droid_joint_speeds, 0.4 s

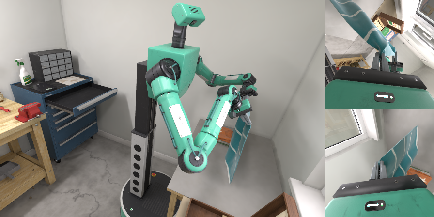R joints 44 31 -51 135 27 -96 -27, 522 -79 1304, 67 25 -70, -72 -1 -70, 3. L joints 34 52 -31 118 102 -69 -100, 502 158 1303, 5 -82 -56, 56 -45 70, 5. Torso joints 937. Base. Camera 384 -972 1740, -32 82 -47, 91 41 10

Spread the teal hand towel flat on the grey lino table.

[-0.02, -0.02, 0.06, 0.10, -0.07, -0.10, 0.18, 1.00, 0.11, -0.04, 0.00, -0.09, 0.07, -0.11, -0.05, 1.00, 0.000, 0.000, 0.000, 0.000]
